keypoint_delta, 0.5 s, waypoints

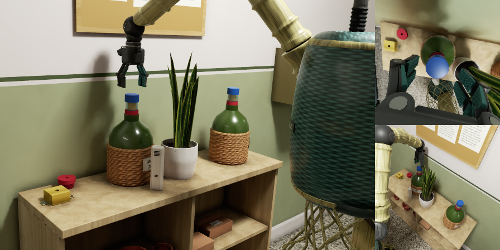R -217 249 1684, -1 100 0, 81 1 59, 84. Camera 667, 1 24 97, 100 -5 0

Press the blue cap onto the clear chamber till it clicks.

R500454500500501500500500500
